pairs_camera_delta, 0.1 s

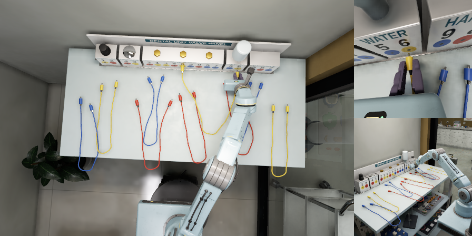R 288 -194 1225, 2 -71 70, 100 3 0, 13. Base. Camera 1264, 0 -9 -100

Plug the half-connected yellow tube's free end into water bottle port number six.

position x=+1 y=-4 z=+1 rotation rx=+0.0 ry=-0.5 rz=+0.0 grip=-13 | base forward=+0 left=+0 turn_left=+0.0
